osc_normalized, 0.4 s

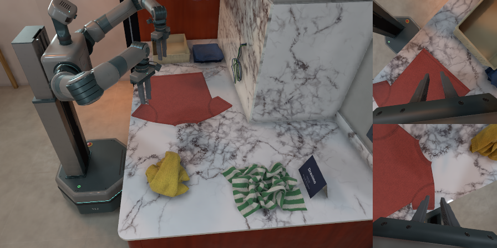R 453 -282 147, 0 -1 -100, -58 -81 0, 36. L 543 129 157, 0 0 -100, 58 82 0, 36. Base. Camera 564 -1402 959, 6 75 -66, 100 -8 -1

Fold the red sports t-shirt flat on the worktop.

[-0.121, 0.129, -0.193, 0.004, -0.002, -0.430, 0.44, -0.157, 0.022, -0.209, -0.003, -0.012, -0.429, 0.44, 0.000, 0.000, 0.000]
